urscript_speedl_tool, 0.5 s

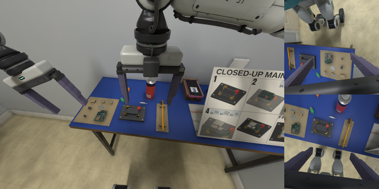R 20 247 221, 0 100 0, 100 0 -3, 128. L -285 308 243, 34 94 -6, -94 33 -5, 128. Base. Head 2 45. Camera 1253, 0 71 71, 100 0 0

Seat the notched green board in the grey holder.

speedl(in_tool([0.000, 0.000, 0.000, 0.00, 0.00, 0.00]), a=5) # right
rq_move(0) # right
speedl(in_tool([-0.015, -0.080, -0.005, -0.29, 0.00, 0.21]), a=5) # left
rq_move(0) # left
set_base([0.000, 0.000, 0.000])
set_head([0.00, 0.00])
